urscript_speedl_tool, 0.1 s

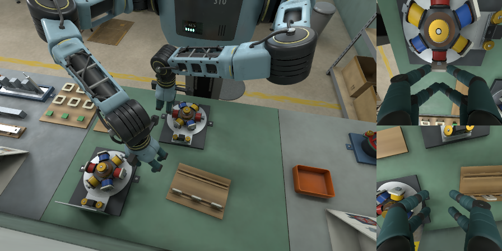R -118 533 206, 1 100 0, 94 -1 -35, 36, tips 19 -26 131, 19 26 131, -19 26 131, -19 -26 131. L -82 567 441, -9 99 5, -18 3 -98, 25, tips 18 20 130, 19 -21 131, -19 -5 126, -19 5 126. Base. Camera 647, 0 85 53, 100 0 0

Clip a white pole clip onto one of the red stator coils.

speedl(in_tool([0.000, 0.000, 0.000, 0.00, 0.00, 0.00]), a=5) # right
rq_move(172) # right
set_thumb([0.000, 0.000, 0.000]) # right
set_index([0.000, 0.000, 0.000]) # right
set_middle([0.000, 0.000, 0.000]) # right
set_ring([0.000, 0.000, 0.000]) # right
speedl(in_tool([0.004, 0.002, 0.023, 0.00, 0.00, 0.00]), a=5) # left
rq_move(231) # left
set_thumb([0.000, 0.000, 0.000]) # left
set_index([0.000, 0.000, 0.000]) # left
set_middle([0.000, 0.000, 0.000]) # left
set_ring([0.000, 0.000, 0.000]) # left
set_base([0.000, 0.000, 0.00])
